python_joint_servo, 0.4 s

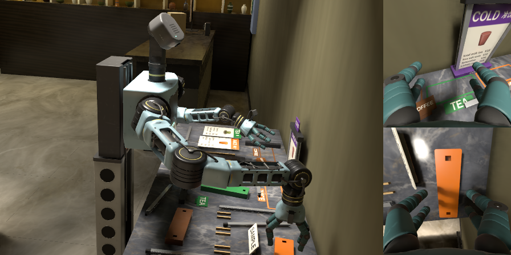R joints 70 60 -74 79 81 -87 25, 522 -394 79, 0 0 -100, 99 -12 0, 69, tips 19 -43 131, 19 42 131, -19 43 131, -19 -43 131. L joints -19 43 8 129 -141 38 -83, 512 278 141, 87 -27 -40, -29 -96 0, 92, tips 19 54 131, 19 -54 131, -19 -53 132, -19 54 131. Torso joints 632. Base. Camera 310 -1424 782, -8 94 -34, 99 10 5
right.servo_j([1.220, 1.047, -1.289, 1.377, 1.406, -1.515, 0.433])
right.gripper.move(0.069)
right.move_thumb(0.019, -0.043, 0.131)
right.move_index(0.019, 0.042, 0.131)
right.move_middle(-0.019, 0.043, 0.131)
right.move_ring(-0.019, -0.043, 0.131)
left.servo_j([-0.340, 0.756, 0.143, 2.250, -2.458, 0.667, -1.456])
left.gripper.move(0.092)
left.move_thumb(0.019, 0.054, 0.131)
left.move_index(0.019, -0.054, 0.131)
left.move_middle(-0.019, -0.053, 0.132)
left.move_ring(-0.019, 0.054, 0.131)
torso.move(0.632)
base.move(0.000, 0.000, 0.000)

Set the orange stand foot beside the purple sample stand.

right.servo_j([1.152, 0.992, -1.348, 1.295, 1.386, -1.383, 0.416])
right.move_index(0.019, 0.043, 0.131)
left.servo_j([-0.342, 0.754, 0.141, 2.248, -2.460, 0.663, -1.458])
left.move_middle(-0.019, -0.054, 0.132)
left.move_ring(-0.019, 0.055, 0.131)
torso.move(0.634)
